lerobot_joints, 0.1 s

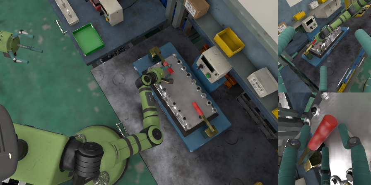R joints 31 44 -45 83 -2 -62 -70, 618 -425 161, 67 -48 -57, -74 -52 -43, 54. L joints 36 46 -9 109 -48 75 -38, 419 123 528, -4 -100 -7, -99 3 14, 102. Torso joints 873. Camera 134 -382 1279, 27 7 -96, 23 -97 -1
{"right_j1.pos": 31.1, "right_j2.pos": 44.2, "right_j3.pos": -44.7, "right_j4.pos": 83.0, "right_j5.pos": -1.8, "right_j6.pos": -61.6, "right_j7.pos": -70.2, "right_grip.pos": 53, "left_j1.pos": 36.1, "left_j2.pos": 45.7, "left_j3.pos": -9.1, "left_j4.pos": 108.9, "left_j5.pos": -48.4, "left_j6.pos": 74.9, "left_j7.pos": -38.4, "left_grip.pos": 100, "t1.pos": 873.0}

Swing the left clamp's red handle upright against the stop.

{"right_j1.pos": 32.0, "right_j2.pos": 43.1, "right_j3.pos": -44.9, "right_j4.pos": 79.3, "right_j5.pos": -2.1, "right_j6.pos": -59.0, "right_j7.pos": -70.5, "right_grip.pos": 53, "left_j1.pos": 36.1, "left_j2.pos": 45.7, "left_j3.pos": -9.0, "left_j4.pos": 109.0, "left_j5.pos": -48.4, "left_j6.pos": 74.9, "left_j7.pos": -38.4, "left_grip.pos": 100, "t1.pos": 873.0}
